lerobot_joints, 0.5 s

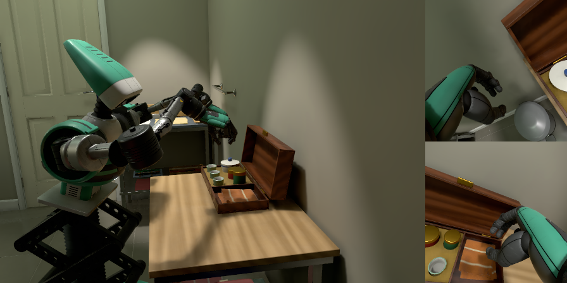R joints 116 31 -77 114 60 -82 85, 532 41 232, 18 26 -95, 98 4 19, 26, tips 15 26 124, 24 67 125, 6 67 125, -10 40 66, -21 40 60. L joints 127 99 -90 118 75 -80 37, 477 454 174, 0 0 -100, -95 -32 0, 24, tips 15 -27 124, 23 -67 126, 6 -66 125, -10 -40 66, -22 -39 59. Torso joints 135. Base. Camera 642 -1217 547, -12 96 -24, 99 11 -3
{"right_j1.pos": 116.3, "right_j2.pos": 30.7, "right_j3.pos": -76.9, "right_j4.pos": 114.2, "right_j5.pos": 59.9, "right_j6.pos": -82.3, "right_j7.pos": 85.4, "right_grip.pos": 27, "right_thumb_x.pos": 14.9, "right_thumb_y.pos": 26.2, "right_thumb_z.pos": 124.2, "right_index_x.pos": 23.7, "right_index_y.pos": 67.0, "right_index_z.pos": 125.4, "right_middle_x.pos": 6.1, "right_middle_y.pos": 67.1, "right_middle_z.pos": 125.5, "right_ring_x.pos": -9.9, "right_ring_y.pos": 40.1, "right_ring_z.pos": 66.4, "right_little_x.pos": -21.1, "right_little_y.pos": 39.5, "right_little_z.pos": 59.6, "left_j1.pos": 127.2, "left_j2.pos": 98.5, "left_j3.pos": -90.0, "left_j4.pos": 117.7, "left_j5.pos": 74.6, "left_j6.pos": -80.3, "left_j7.pos": 36.7, "left_grip.pos": 25, "left_thumb_x.pos": 15.2, "left_thumb_y.pos": -27.4, "left_thumb_z.pos": 124.5, "left_index_x.pos": 23.3, "left_index_y.pos": -66.9, "left_index_z.pos": 125.6, "left_middle_x.pos": 6.3, "left_middle_y.pos": -66.3, "left_middle_z.pos": 125.5, "left_ring_x.pos": -10.1, "left_ring_y.pos": -40.1, "left_ring_z.pos": 66.2, "left_little_x.pos": -21.6, "left_little_y.pos": -38.8, "left_little_z.pos": 59.5, "t1.pos": 134.8, "forward.pos": 0.0, "left.pos": 0.0, "turn_left.pos": 0.0}

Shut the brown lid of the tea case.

{"right_j1.pos": 115.9, "right_j2.pos": 15.0, "right_j3.pos": -75.7, "right_j4.pos": 88.6, "right_j5.pos": 57.6, "right_j6.pos": -64.3, "right_j7.pos": 71.2, "right_grip.pos": 27, "right_thumb_x.pos": 15.0, "right_thumb_y.pos": 26.1, "right_thumb_z.pos": 124.2, "right_index_x.pos": 23.7, "right_index_y.pos": 67.1, "right_index_z.pos": 125.4, "right_middle_x.pos": 6.1, "right_middle_y.pos": 67.2, "right_middle_z.pos": 125.5, "right_ring_x.pos": -10.0, "right_ring_y.pos": 40.2, "right_ring_z.pos": 65.7, "right_little_x.pos": -20.8, "right_little_y.pos": 39.5, "right_little_z.pos": 59.7, "left_j1.pos": 131.7, "left_j2.pos": 98.5, "left_j3.pos": -94.4, "left_j4.pos": 117.6, "left_j5.pos": 74.1, "left_j6.pos": -80.8, "left_j7.pos": 36.6, "left_grip.pos": 25, "left_thumb_x.pos": 15.1, "left_thumb_y.pos": -27.1, "left_thumb_z.pos": 124.8, "left_index_x.pos": 23.2, "left_index_y.pos": -67.1, "left_index_z.pos": 125.6, "left_middle_x.pos": 6.2, "left_middle_y.pos": -66.5, "left_middle_z.pos": 125.6, "left_ring_x.pos": -10.2, "left_ring_y.pos": -40.2, "left_ring_z.pos": 65.7, "left_little_x.pos": -21.1, "left_little_y.pos": -38.9, "left_little_z.pos": 59.2, "t1.pos": 135.7, "forward.pos": 0.0, "left.pos": 0.1, "turn_left.pos": 0.0}
